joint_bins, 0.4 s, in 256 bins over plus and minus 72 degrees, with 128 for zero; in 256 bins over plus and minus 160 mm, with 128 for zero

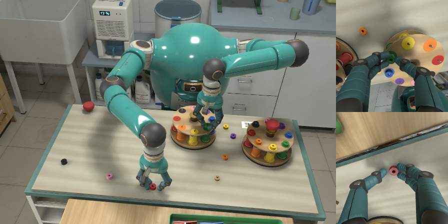R joints 121 47 -76 54 -85 97 -35, 662 -177 27, 0 -1 -100, -36 -93 1, 21, tips 0 -20 145, 12 19 147, -12 19 147. L joints 145 50 -89 99 -61 86 -37, 453 17 107, 0 0 -100, -41 -91 0, 10, tips 0 14 145, 12 -13 146, -12 -14 146. Torso joints 357. Base. Camera 1326 -158 920, -76 3 -65, 3 100 1

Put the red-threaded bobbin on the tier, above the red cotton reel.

128 128 128 128 128 128 128 7 128 134 125 128 123 125 128 123 126 127 128 128 129 127 127 128 0 128 128 128 128 128 128 128 128 128 128 128 128 128
